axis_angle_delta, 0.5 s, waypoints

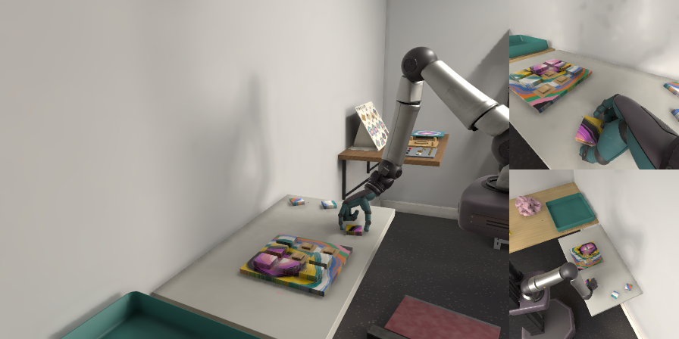R 455 98 19, -26 50 -83, 88 47 0, 40, tips 15 9 124, 15 85 126, 6 43 74, -10 40 66, -22 39 60. Camera -71 1071 524, 68 -68 -26, -72 -69 -6

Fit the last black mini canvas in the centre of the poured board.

position: 0.0 0.0 -0.1; gripper: 2.7; thumb: 0.0 0.9 0.0; index: 0.0 -1.0 0.0; middle: 0.0 0.0 0.0; ring: 0.0 0.1 -0.1; little: 0.0 0.0 -0.1
